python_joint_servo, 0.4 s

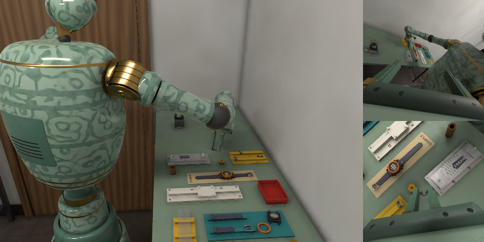R joints 50 52 -53 75 126 -138 70, 397 -418 861, -47 1 -89, 1 100 0, 21. L joints 36 64 -7 118 -68 94 -55, 350 212 1220, -12 -95 -30, -92 -1 39, 110. Torso joints 360. Base. Camera -622 -736 1499, 82 38 -43, 43 -90 0
right.servo_j([0.869, 0.912, -0.930, 1.317, 2.196, -2.403, 1.221])
right.gripper.move(0.021)
left.servo_j([0.636, 1.112, -0.126, 2.053, -1.187, 1.649, -0.958])
left.gripper.move(0.110)
torso.move(0.360)
base.move(0.000, 0.000, 0.000)

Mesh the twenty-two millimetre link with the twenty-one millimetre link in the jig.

right.servo_j([0.760, 1.040, -0.917, 1.527, 2.255, -2.043, 1.633])
right.gripper.move(0.018)
